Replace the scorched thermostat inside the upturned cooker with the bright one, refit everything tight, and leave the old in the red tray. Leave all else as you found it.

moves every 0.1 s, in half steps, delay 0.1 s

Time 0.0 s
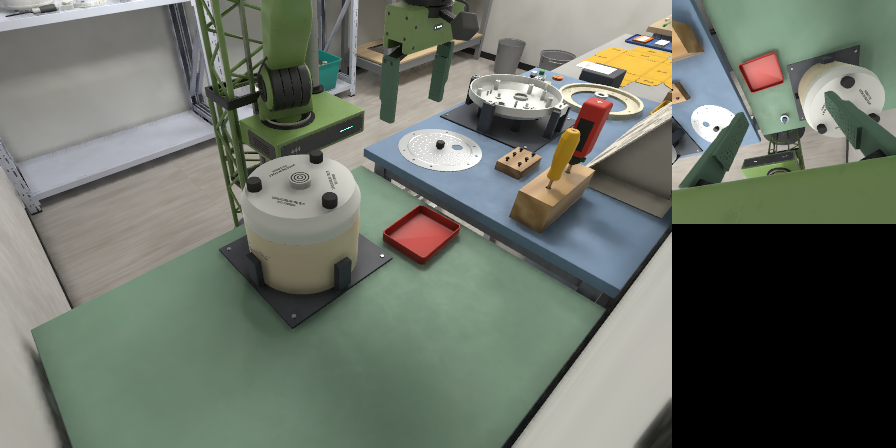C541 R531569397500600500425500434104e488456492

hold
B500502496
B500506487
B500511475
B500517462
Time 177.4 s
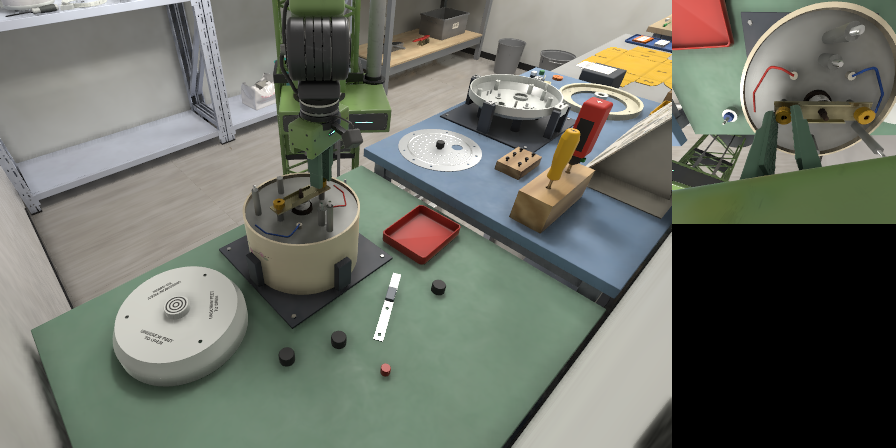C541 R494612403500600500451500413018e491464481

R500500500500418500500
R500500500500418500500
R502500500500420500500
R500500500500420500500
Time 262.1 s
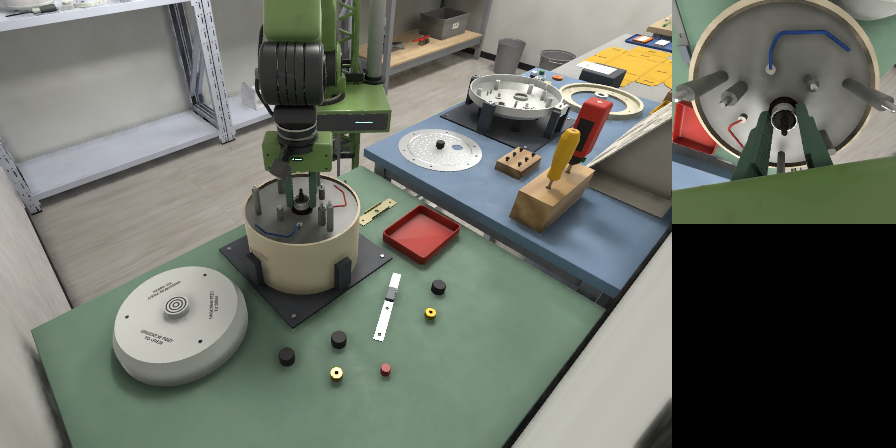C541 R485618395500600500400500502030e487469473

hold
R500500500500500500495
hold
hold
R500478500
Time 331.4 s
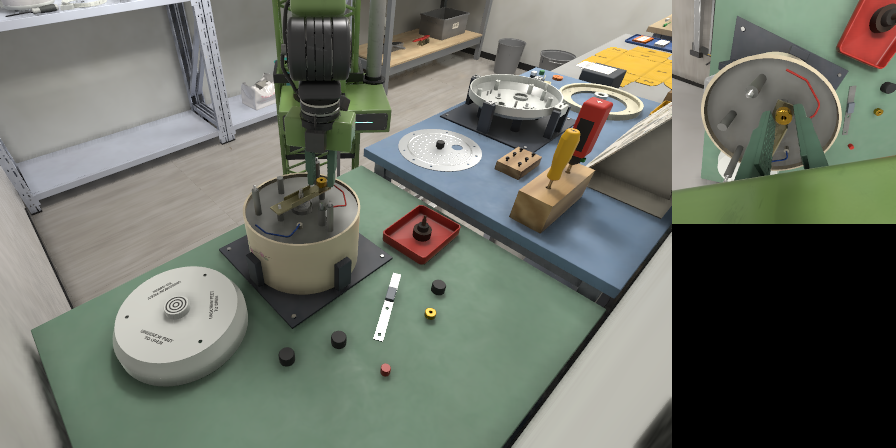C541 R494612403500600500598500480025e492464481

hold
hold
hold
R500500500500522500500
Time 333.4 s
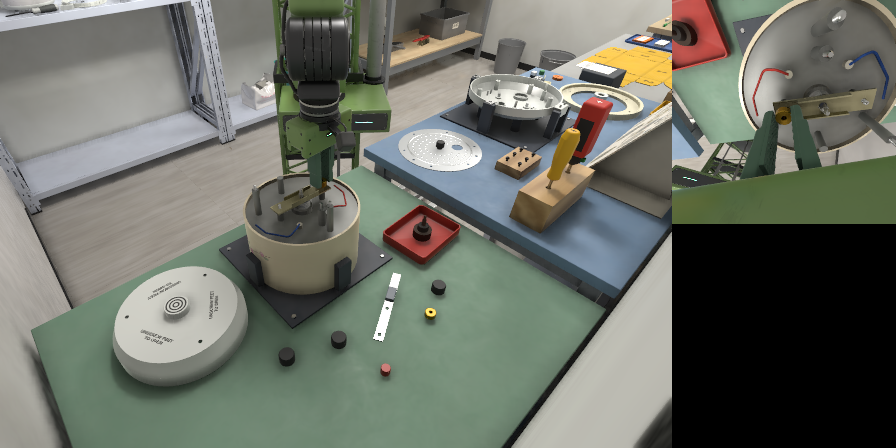C541 R494612403500600500426500433018e491464481

R500500500500582500500
R500500500500580500500
R500500500500580500500
R500500500500582500500
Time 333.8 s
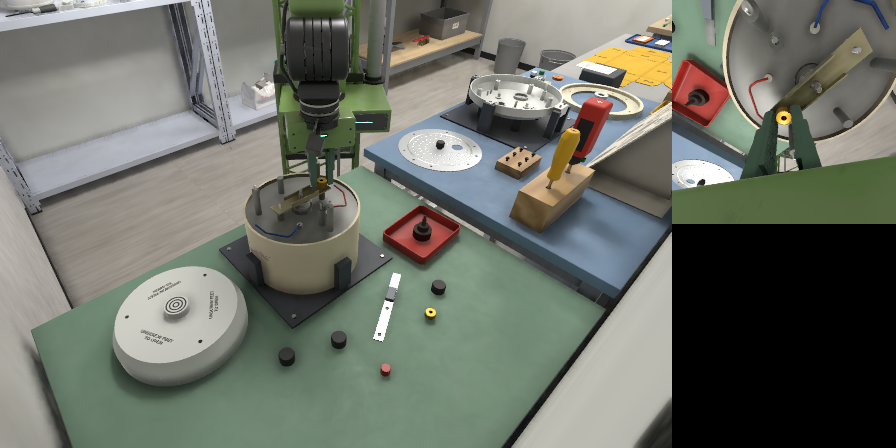C541 R494612403500600500401500488018e491464481

R500500500500582500500
R500500500500580500500
R500500500500580500500
R500500500500582500500
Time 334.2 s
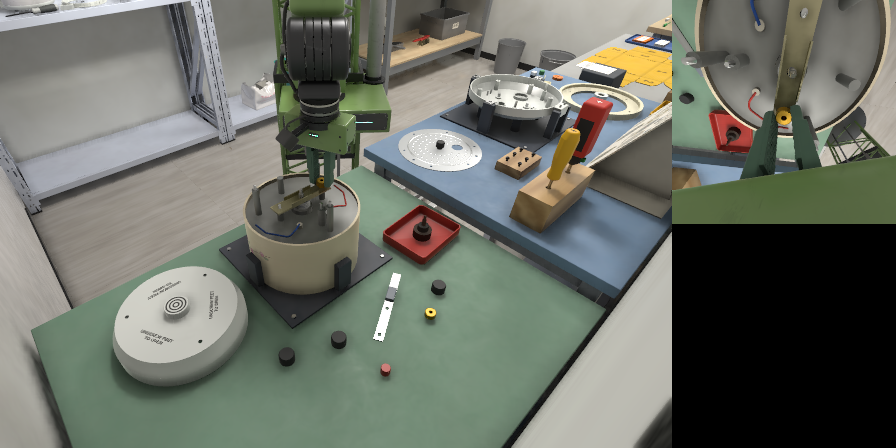C541 R494612403500600500412500548018e491464481

R500500500500582500500
R500500500500582500500
R500500500500580500500
R498500500500580500500
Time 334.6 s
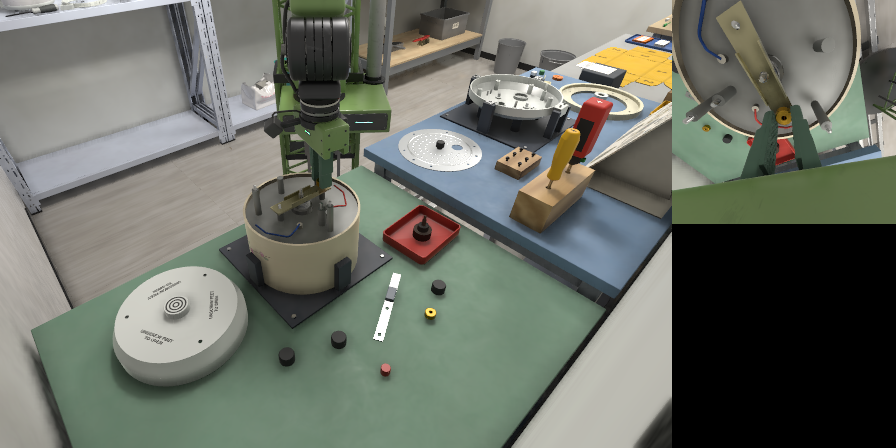C541 R494612403500600500457500590018e491464481

R498500500500582500500
R500500500500582500500
R500500500500582500500
R500500500500580500500
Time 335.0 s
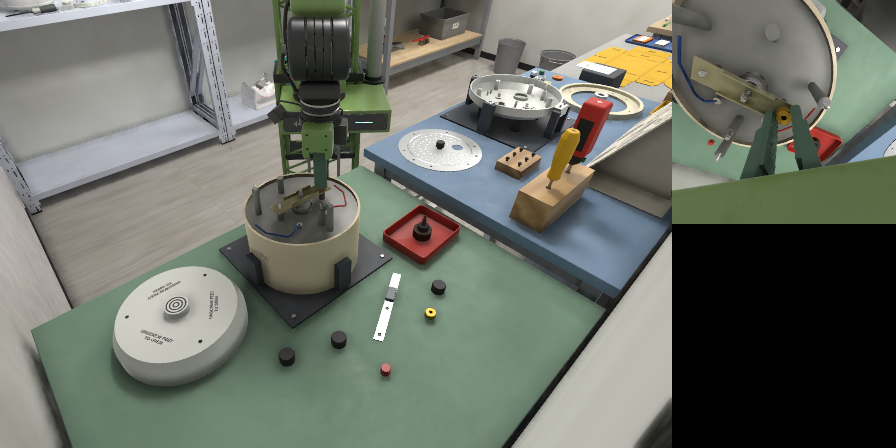C541 R494612403500600500517500599018e492464481

R498500500500580500500
R498500500500582500500
R500500500500582500500
R500500500500582500500
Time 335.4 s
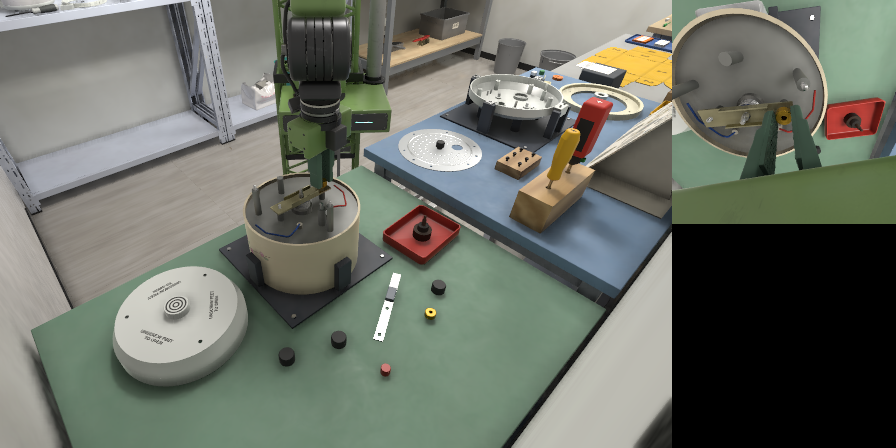C541 R494612403500600500571500571018e492464481

R500500500500574500500
R500500500500542500500
R500500500500514500500
hold
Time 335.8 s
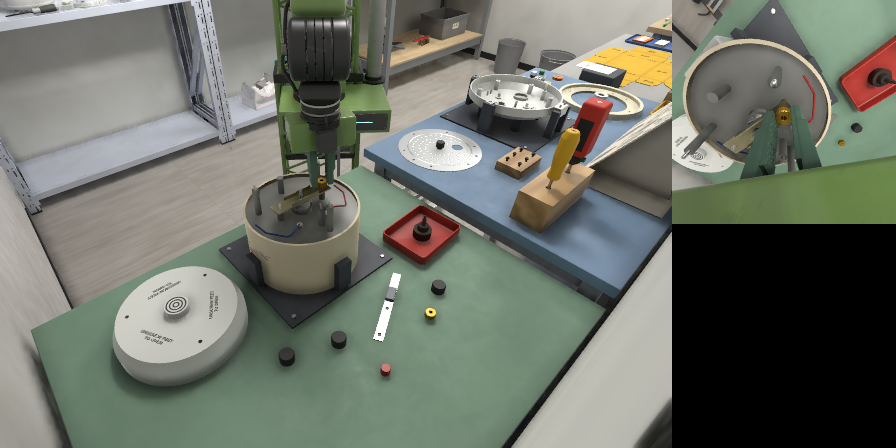C541 R494612403500600500596500529018e492464481

hold
R500500500500488500510
R500500500500472500507
R500500500500448500500
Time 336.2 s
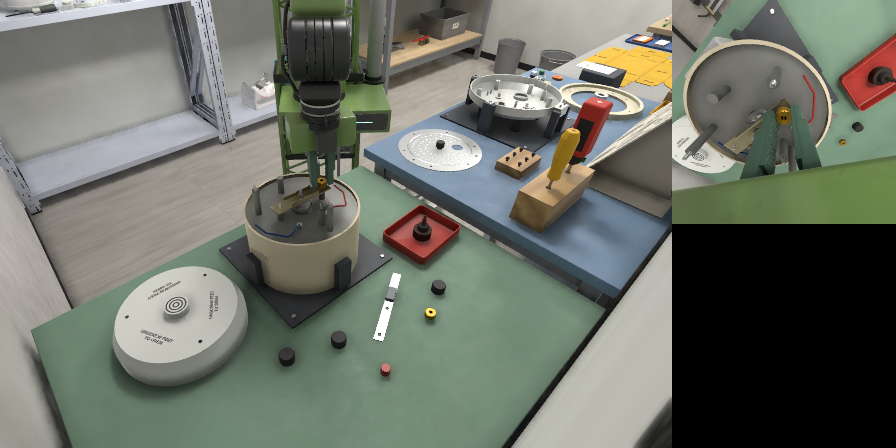C541 R494612403500600500595500531019e492464481

R500500500500428500500
R500498500500420500500
R500498500500418500500
R500500500500418500500
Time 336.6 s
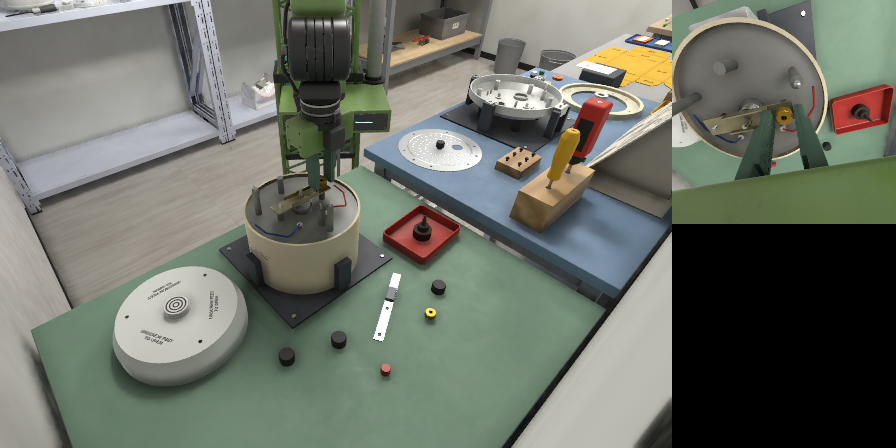C541 R494612403500600500570500572025e492464481

R500502500500420500500
R500500500500420500500
R500500500500420500500
R500500500500422500500
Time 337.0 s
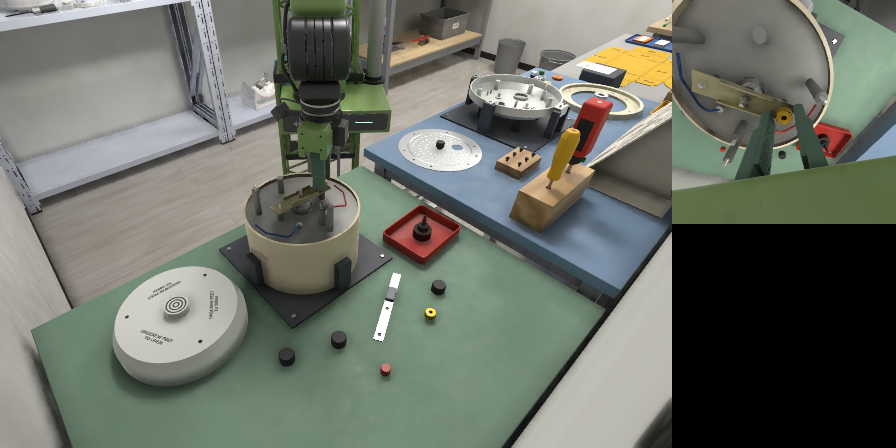C541 R494612403500600500515500599025e492464481

R500500500500422500500
R500500500500420500500
R500500500500420500500
R500500500500422500500
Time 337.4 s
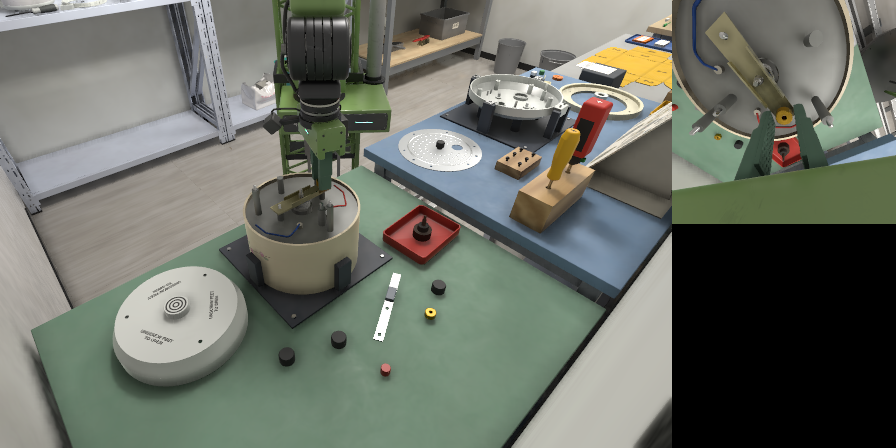C541 R494612403500600499456500590025e491464482

R500500500500422500500
R500500500500422500500
R500500500500420500500
R500500500500420500500
